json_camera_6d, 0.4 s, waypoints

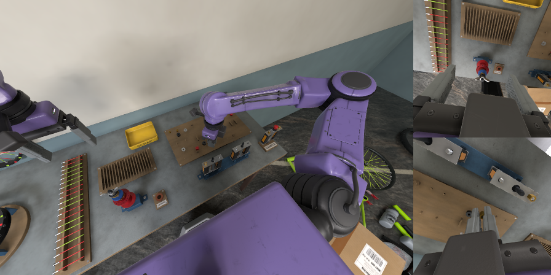R 23 22 586, -1 58 82, -41 74 -53, 9. L -357 26 358, 0 58 82, 89 -37 26, 94. Base. Head -27 55. Camera 619, 0 -58 -82
{"right": {"position": [0.023, 0.022, 0.586], "rotation": [0.914, 0.334, -0.229, -0.405, 0.745, -0.530], "gripper": 0.009}, "left": {"position": [-0.357, 0.026, 0.358], "rotation": [-0.453, -0.727, 0.517, 0.892, -0.369, 0.262], "gripper": 0.094}, "base": [0.000, 0.000, 0.000], "head": [-0.470, 0.953]}

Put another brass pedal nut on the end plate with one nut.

{"right": {"position": [0.052, 0.064, 0.542], "rotation": [0.961, -0.222, 0.165, 0.276, 0.782, -0.559], "gripper": 0.000}, "left": {"position": [-0.357, 0.026, 0.358], "rotation": [-0.452, -0.727, 0.516, 0.892, -0.369, 0.262], "gripper": 0.094}, "base": [0.000, 0.000, 0.000], "head": [-0.470, 0.953]}
